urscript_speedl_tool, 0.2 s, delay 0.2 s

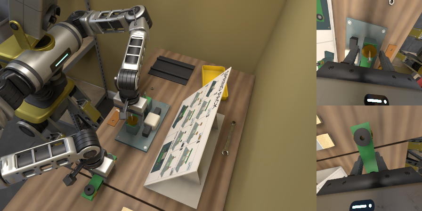R -174 761 317, 0 100 0, -92 0 40, 35. L -80 735 529, 0 100 0, -92 0 39, 60. Base. Camera 823, 2 78 63, 100 -2 0

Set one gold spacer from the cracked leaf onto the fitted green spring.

speedl(in_tool([0.000, 0.000, 0.000, 0.00, 0.00, 0.00]), a=5) # right
rq_move(196) # right
speedl(in_tool([-0.017, 0.014, -0.168, 0.00, 0.00, 0.00]), a=5) # left
rq_move(115) # left
set_base([0.000, 0.000, 0.00])
